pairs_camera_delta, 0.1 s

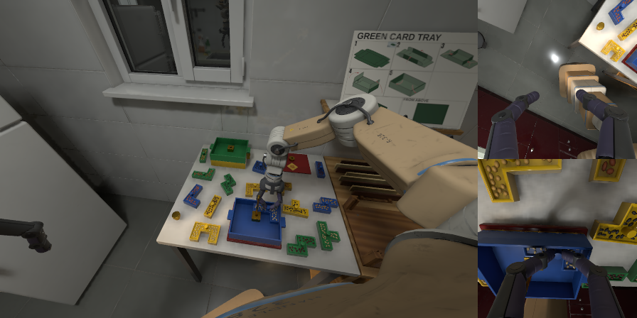R 122 195 696, -3 85 52, 99 10 -11, 8, tips 0 -11 145, 0 14 146. L -379 164 281, 0 73 68, 90 -30 32, 59, tips 0 38 146, 0 -38 146. Base. Head -26 43. Camera 1478, 0 -73 -68

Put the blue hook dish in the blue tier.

R: rotation rx=+0.1 ry=+0.0 rz=+0.0 grip=-3 thumb thumb_x=+0 thumb_y=-1 thumb_z=+0 index index_x=+0 index_y=+1 index_z=+0 | L: rotation rx=+0.0 ry=+0.0 rz=+0.0 grip=+1 thumb thumb_x=+0 thumb_y=+0 thumb_z=+0 index index_x=+0 index_y=+0 index_z=+0 | base forward=+0 left=+0 turn_left=+0.0
